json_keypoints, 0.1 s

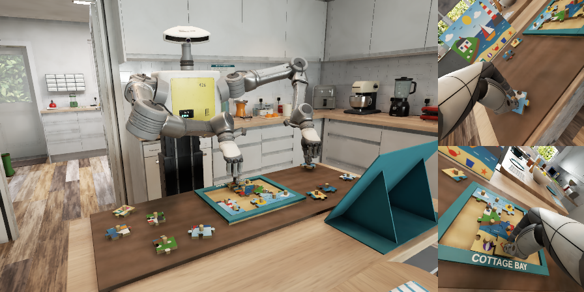R 473 10 53, 3 1 -100, 96 -27 3, 0, tips 17 39 135, 17 63 136, 7 47 73, -10 44 65. L 454 406 54, 0 0 -100, -94 34 0, 1, tips 16 -37 135, 17 -61 136, 7 -47 73, -11 -45 65. Base. Camera 1256 -472 412, -86 45 -24, 47 88 -3
{"right": {"points": [469.1, 9.7, 172.5, 463.4, 13.0, 52.3, 482.6, 7.7, 52.9], "thumb": [16.6, 39.0, 134.5], "index": [16.9, 63.1, 136.0], "middle": [6.9, 47.2, 73.3], "ring": [-10.4, 44.5, 65.0]}, "left": {"points": [453.9, 405.8, 174.3, 444.3, 409.1, 54.3, 464.0, 401.9, 54.3], "thumb": [16.2, -36.7, 134.6], "index": [17.2, -60.6, 136.0], "middle": [7.0, -47.2, 73.1], "ring": [-10.7, -44.5, 64.5]}, "base": [0.0, 0.0, 0.000]}

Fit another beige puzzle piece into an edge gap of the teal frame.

{"right": {"points": [467.8, 9.2, 172.8, 461.8, 12.6, 52.5, 481.4, 7.1, 53.1], "thumb": [17.6, 44.5, 133.1], "index": [17.3, 57.4, 134.4], "middle": [6.8, 47.0, 73.1], "ring": [-10.4, 44.5, 64.9]}, "left": {"points": [453.9, 405.7, 174.3, 444.7, 408.9, 54.3, 463.5, 402.1, 54.3], "thumb": [17.2, -42.4, 133.2], "index": [18.1, -54.3, 134.2], "middle": [7.0, -47.0, 73.8], "ring": [-10.6, -44.5, 64.5]}, "base": [0.0, -0.1, 0.000]}
